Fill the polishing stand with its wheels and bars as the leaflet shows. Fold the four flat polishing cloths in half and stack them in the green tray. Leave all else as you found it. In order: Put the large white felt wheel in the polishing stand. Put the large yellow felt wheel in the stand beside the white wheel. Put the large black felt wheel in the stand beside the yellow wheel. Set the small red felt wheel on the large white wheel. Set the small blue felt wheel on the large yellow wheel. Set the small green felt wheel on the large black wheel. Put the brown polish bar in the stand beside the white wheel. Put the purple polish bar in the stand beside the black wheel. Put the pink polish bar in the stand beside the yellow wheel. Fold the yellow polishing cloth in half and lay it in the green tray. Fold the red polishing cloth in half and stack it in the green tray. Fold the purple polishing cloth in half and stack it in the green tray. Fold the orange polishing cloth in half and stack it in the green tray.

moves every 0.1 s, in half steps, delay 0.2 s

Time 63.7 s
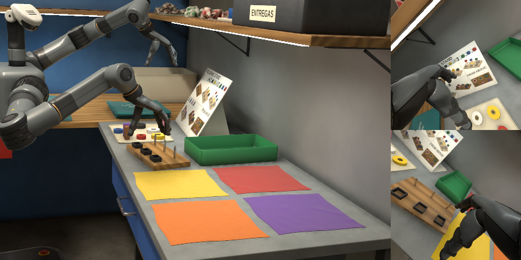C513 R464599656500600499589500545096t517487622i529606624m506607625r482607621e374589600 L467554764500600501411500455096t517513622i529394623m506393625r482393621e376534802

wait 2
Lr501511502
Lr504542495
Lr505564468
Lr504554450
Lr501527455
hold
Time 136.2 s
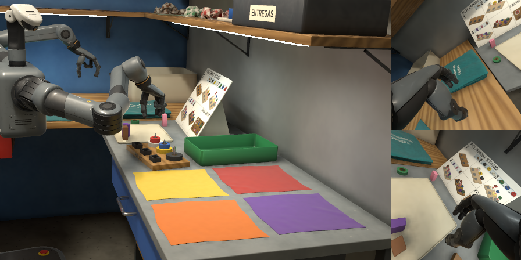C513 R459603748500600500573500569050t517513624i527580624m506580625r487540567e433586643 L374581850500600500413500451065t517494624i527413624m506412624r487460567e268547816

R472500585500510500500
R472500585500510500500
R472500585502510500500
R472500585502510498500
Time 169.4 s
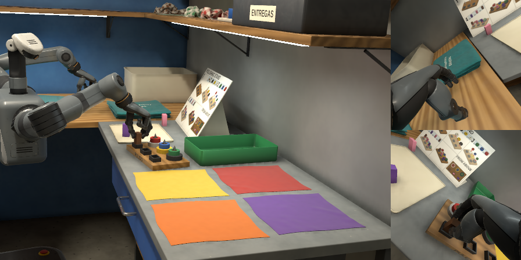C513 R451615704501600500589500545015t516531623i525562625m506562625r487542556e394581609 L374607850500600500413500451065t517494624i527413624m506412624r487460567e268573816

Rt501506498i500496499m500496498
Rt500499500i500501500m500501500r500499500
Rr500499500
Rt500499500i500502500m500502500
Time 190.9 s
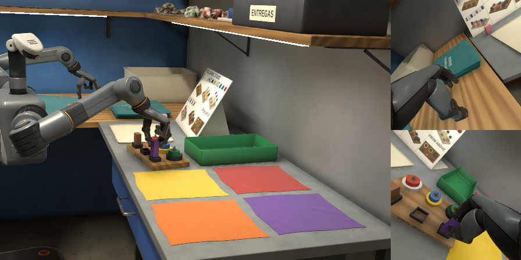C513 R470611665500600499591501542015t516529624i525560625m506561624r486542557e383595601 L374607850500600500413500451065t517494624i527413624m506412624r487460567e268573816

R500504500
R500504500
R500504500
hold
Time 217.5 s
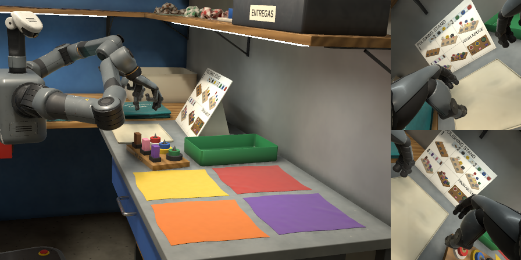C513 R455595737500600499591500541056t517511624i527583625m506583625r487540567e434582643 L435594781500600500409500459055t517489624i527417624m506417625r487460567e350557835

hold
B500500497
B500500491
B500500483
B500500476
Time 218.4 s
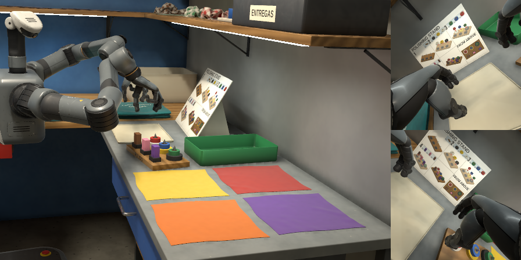C513 R456595728500600499594500535056t517511624i527583625m506583625r487540567e429582635 L439594774500600500406500465055t517489624i527417624m506417625r487460567e358557833

R500500498 B500500448
L500500498 B500500443
B500500438
B500500434
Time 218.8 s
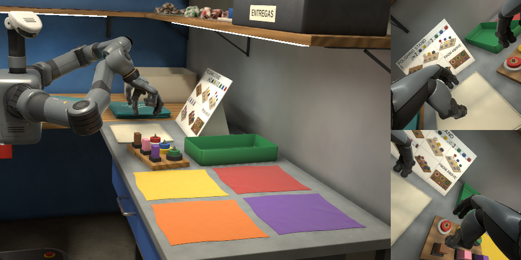C513 R457594710500600499598500522056t517511624i527583625m506583625r487540567e417582622 L447594757500600500402500478055t517489624i527417624m506417625r487460567e374557827

B500500430
B500500427
B500500423
R498500498 B500500420
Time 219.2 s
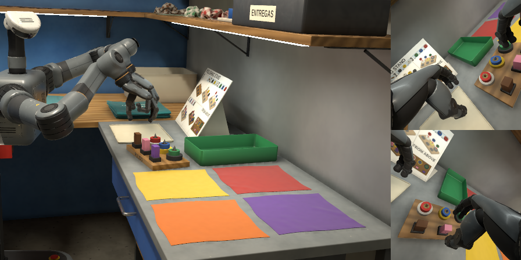C513 R454595684500600499600500502056t517511624i527583625m506583625r487540567e397582605 L453594732500600500400500498055t517489624i527417624m506417625r487460567e396557815

L498498498 B500500418
B500500416
R500498500 B500500415
L500500500 B500500414
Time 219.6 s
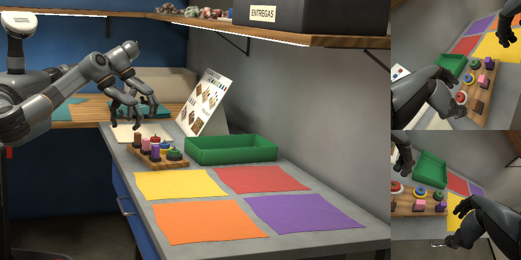C513 R443595654499600500598500479056t517511624i527583625m506583625r487540567e369582591 L454594701500600500402500521055t517489624i527417624m506417625r487460567e418557795

B500500414
B500500414
B500500415
B500500417
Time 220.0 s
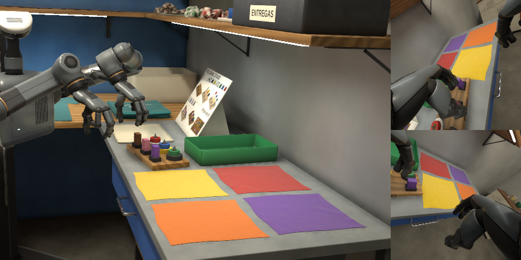C513 R424594626499600500589500455056t517511624i527583625m506583625r487540567e337582584 L446594669500600500411500545055t517489624i527417624m506417625r487460567e436557769

B500500418
B500500420
B500500423
B500500427
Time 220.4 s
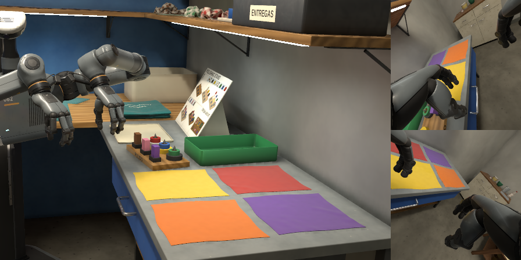C513 R399594603499600500575500434056t517511624i527583625m506583625r487540567e304582585 L431594640500600500425500566055t517489624i527417624m506417625r487460567e446557739

B500500431
L502500502 B500500435
B500500439
B500500444
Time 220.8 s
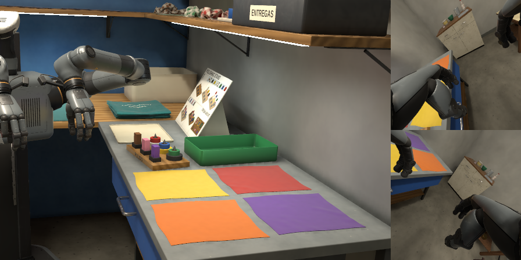C513 R373594590499600500558500419056t517511624i527583625m506583625r487540567e276582592 L412594618500600500442500581055t517489624i527417624m506417625r487460567e448557711

R502500502 B500500449
B500500455
B500500460
B500500466
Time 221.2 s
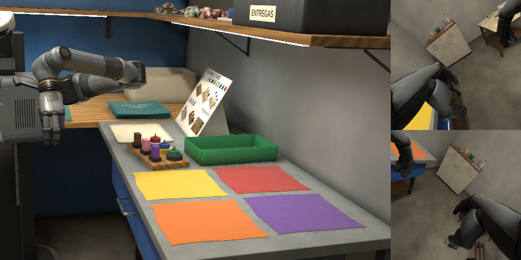C513 R351594583500600500543500410056t517511624i527583625m506583625r487540567e256582602 L394594604500600500457500590055t517489624i527417624m506417625r487460567e446557690

B500500472
L502500502 B500500479
R502500500 B500500486
R504500500 B500500492
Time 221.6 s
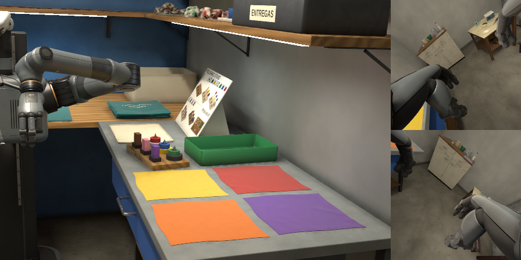C513 R337595581500600500533500406056t517511624i527583625m506583625r487540567e244582610 L382594597500600500466500594055t517489624i527417624m506417625r487460567e443557677

L502498500
hold
hold
hold
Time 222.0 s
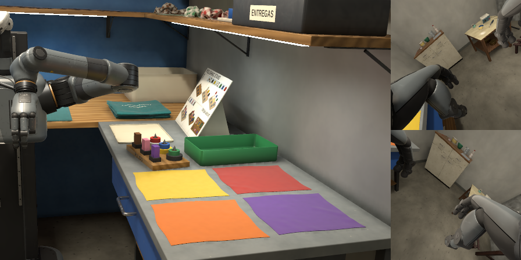C513 R333595581499600500531500405056t517511624i527583625m506583625r487540567e241582613 L379594596500600500469500595055t517489624i527417624m506417625r487460567e442557674

B501500500
B506500500
B514500501
B523500501
B531500502
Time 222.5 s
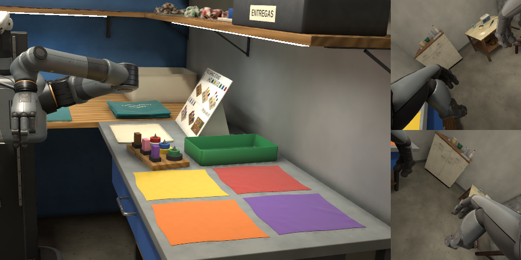C513 R333594580500600500531500405056t517511624i527583625m506583625r487540567e242582612 L379594595500600500469500595055t517489624i527417624m506417625r487460567e442557673

B538500502
B545500503
B551500503
B557500503
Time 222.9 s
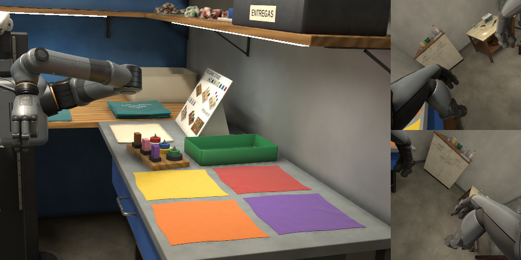C513 R337594570500600500531500405056t517511624i527583625m506583625r487540567e246582600 L383594585500600500469500595055t517489624i527417624m506417625r487460567e447557662

B562500503
B565500504
B568500504
B570500504
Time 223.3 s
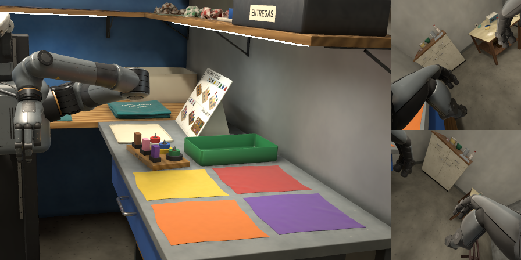C513 R347594546499600500532500405056t517511624i527583625m506583625r487540567e256582576 L393594561500600500468500595055t517489624i527417624m506417625r487460567e456557640

B570500503
B570500503
B569500503
B567501504
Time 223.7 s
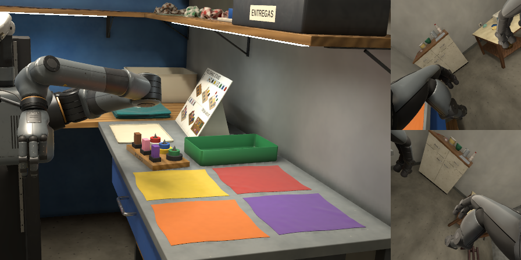C513 R360595517499600500533500405056t517511624i527583625m506583625r487540567e267582547 L405594533500600500467500594055t517489624i527417624m506417625r487460567e467557613

B563501504
B559500502
B554500500
B548500501
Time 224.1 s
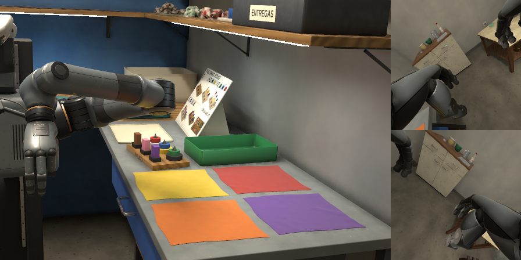C513 R372595490499600500534501406056t517511624i527583625m506583625r487540567e280582519 L418594507500600500466500594055t517489624i527417624m506417625r487460567e478557587

B541500502
B534500501
B527500501
B519500501
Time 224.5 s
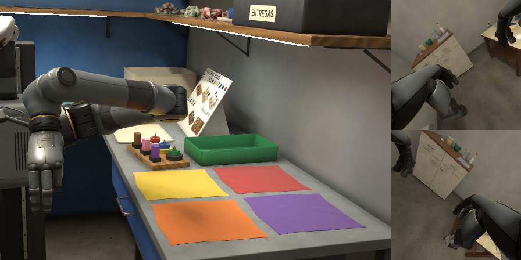C513 R380595470499600500534501406056t517511624i527583625m506583625r487540567e288582499 L426594487500600500466500594055t517489624i527417624m506417625r487460567e486557568

B510500501
B503500501
B500500505
B499500512
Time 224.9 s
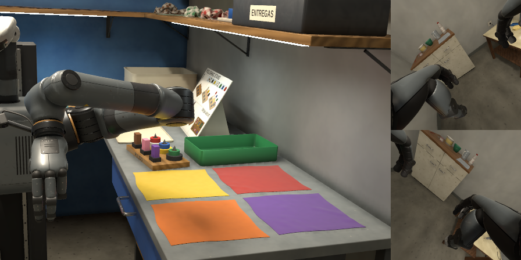C513 R384595462499600501534501406056t517511624i527583625m506583625r487540567e291582490 L430595479500600500465500594055t517489624i527417624m506417625r487460567e489557560

B500500521
B500500528
R504500500 L504500500 B500500534
B500500540
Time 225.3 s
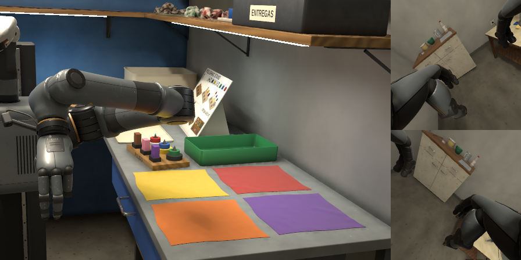C513 R387595463500600500537500407056t517511624i527583625m506583625r487540567e295582488 L432594481500600500463500593055t517489624i527417624m506417625r487460567e490557564

B500500546
B500500552
B500500557
L502500502 B500500563
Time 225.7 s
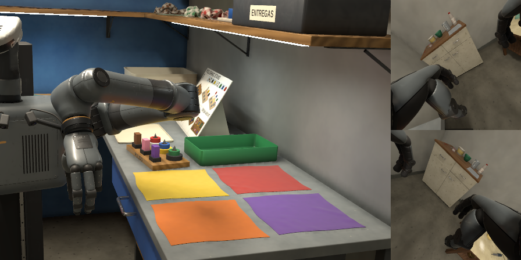C513 R404595466499600500548500412056t517511624i527583625m506583625r487540567e308582480 L446594489500600500452500588055t517489624i527417624m506417625r487460567e493557578

B500500567
B500500571
R502500502 B500500575
B500500578
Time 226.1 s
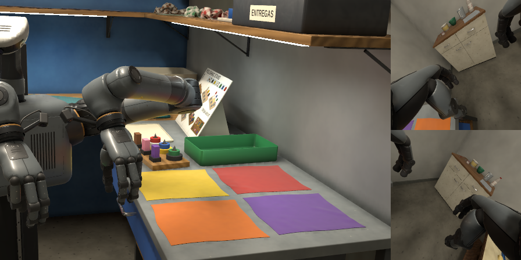C513 R427595475499600500563500423056t517511624i527583625m506583625r487540567e330582470 L465594505500600500436500577055t517489624i527417624m506417625r487460567e494557602

B500500581
B500500583
B500500585
B500500585
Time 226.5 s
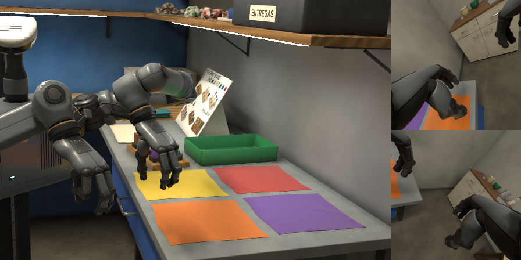C513 R453595491499600500579500439056t517511624i527583625m506583625r487540567e360582465 L483594530500600500420500561055t517489624i527417624m506417625r487460567e489557630

B500500585
B500500585
B500500584
B500500583
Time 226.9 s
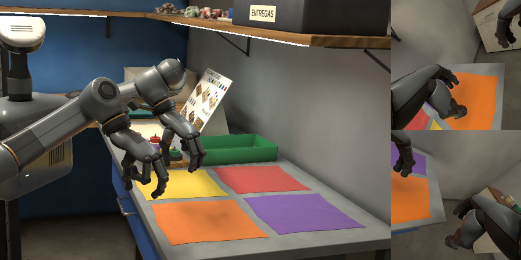C513 R477595516499600500592500461056t517511624i527583625m506583625r487540567e393582466 L495594560500600500408500539055t517489624i527417624m506417625r487460567e476557659

B500500580
B500500578
B500500574
B500500570
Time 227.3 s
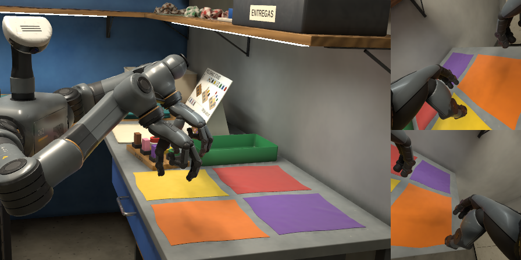C513 R493595544499600500599500485056t517511624i527583625m506583625r487540567e424582476 L500594592500600500401500515055t517489624i527417624m506417625r487460567e457557683

B500500565
B500500561
B500500556
R500498498 B500500550
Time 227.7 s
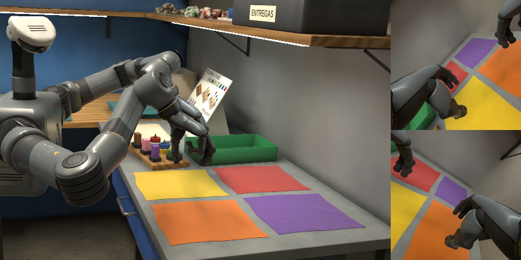C513 R501595572500600499600500507056t517511624i527583625m506583625r487540567e448582490 L497594620500600500400500493055t517489624i527417624m506417625r487460567e436557700

B500500543
B500500537
L500500498 B500500531
R500500498 L500500498 B500500524
